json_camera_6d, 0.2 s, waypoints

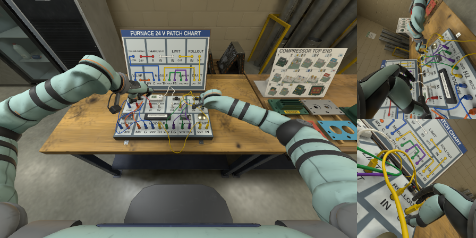R 140 -86 711, 3 47 88, 0 -88 47, 36, tips 12 15 105, 20 63 106, 5 64 105. L -150 -82 484, -19 33 93, -83 45 -33, 25, tips 13 -14 90, 13 -65 91, 5 -36 62. Base. Head 0 49. Camera 587, 0 -59 -80
{"right": {"position": [0.140, -0.086, 0.711], "rotation": [-0.999, 0.016, 0.029, -0.001, -0.883, 0.470], "gripper": 0.036, "thumb": [0.012, 0.015, 0.105], "index": [0.020, 0.063, 0.106], "middle": [0.005, 0.064, 0.105]}, "left": {"position": [-0.150, -0.082, 0.484], "rotation": [0.527, 0.829, -0.185, -0.829, 0.453, -0.329], "gripper": 0.025, "thumb": [0.013, -0.014, 0.090], "index": [0.013, -0.065, 0.091], "middle": [0.005, -0.036, 0.062]}, "base": [0.000, 0.000, 0.000], "head": [0.000, 0.851]}

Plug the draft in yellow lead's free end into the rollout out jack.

{"right": {"position": [0.140, -0.096, 0.695], "rotation": [-0.999, 0.017, 0.030, -0.001, -0.883, 0.470], "gripper": 0.037, "thumb": [0.012, 0.015, 0.105], "index": [0.020, 0.063, 0.105], "middle": [0.005, 0.064, 0.105]}, "left": {"position": [-0.152, -0.081, 0.485], "rotation": [0.576, 0.792, -0.202, -0.798, 0.491, -0.350], "gripper": 0.024, "thumb": [0.013, -0.014, 0.090], "index": [0.013, -0.065, 0.091], "middle": [0.005, -0.036, 0.062]}, "base": [0.000, 0.000, 0.000], "head": [0.001, 0.849]}
